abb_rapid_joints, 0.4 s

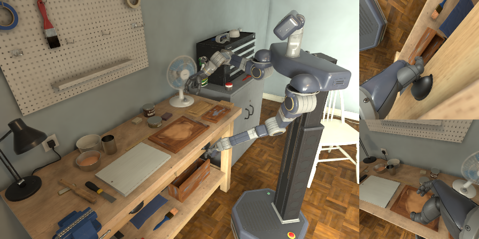R joints 58 95 -70 117 64 -87 114, 503 -191 477, 32 43 -84, 72 -69 -9, 55, tips 15 12 124, 24 82 125, 6 82 125, -10 40 66, -21 39 60. L joints 95 -37 -90 48 12 -33 97, 417 -229 29, 43 -89 -14, 6 -12 99, 0, tips 54 -89 73, 20 -37 109, 5 -41 111, -16 -134 108, -35 -118 92. Torso joints 663. Camera 663 1082 1057, -5 -86 -51, -99 10 -7
T_ROB_R: MoveAbsJ [57.8,94.9,-70.2,117.3,63.7,-86.5,114.2], vmax, fine, tool0;
T_ROB_R: g_MoveTo 54.6;
T_ROB_R: Set_thumb [15.2,12.4,123.9];
T_ROB_R: Set_index [23.6,81.8,125.1];
T_ROB_R: Set_middle [6.4,82.3,125.1];
T_ROB_R: Set_ring [-9.7,40.2,66.3];
T_ROB_R: Set_little [-21.5,39.4,59.7];
T_ROB_L: MoveAbsJ [94.9,-36.7,-90.1,47.5,11.9,-33.4,96.5], vmax, fine, tool0;
T_ROB_L: g_MoveTo 0.0;
T_ROB_L: Set_thumb [53.6,-88.9,72.7];
T_ROB_L: Set_index [19.6,-36.9,109.4];
T_ROB_L: Set_middle [5.0,-41.5,110.6];
T_ROB_L: Set_ring [-15.7,-133.6,107.9];
T_ROB_L: Set_little [-34.9,-117.8,91.6];
Set_torso [663.4];

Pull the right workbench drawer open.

T_ROB_R: MoveAbsJ [58.5,91.0,-75.0,117.8,62.4,-78.5,98.2], vmax, fine, tool0;
T_ROB_R: g_MoveTo 55.5;
T_ROB_R: Set_thumb [15.3,11.5,124.0];
T_ROB_R: Set_index [23.6,81.9,124.9];
T_ROB_R: Set_middle [6.3,82.1,125.9];
T_ROB_R: Set_ring [-9.7,40.3,65.6];
T_ROB_R: Set_little [-21.3,39.4,59.8];
T_ROB_L: MoveAbsJ [80.8,-28.4,-85.0,60.0,19.5,-43.1,95.2], vmax, fine, tool0;
T_ROB_L: Set_thumb [53.3,-88.1,72.4];
T_ROB_L: Set_index [20.7,-31.7,102.6];
T_ROB_L: Set_middle [8.2,-29.7,98.7];
T_ROB_L: Set_ring [-15.9,-132.9,107.9];
T_ROB_L: Set_little [-34.4,-117.5,91.8];
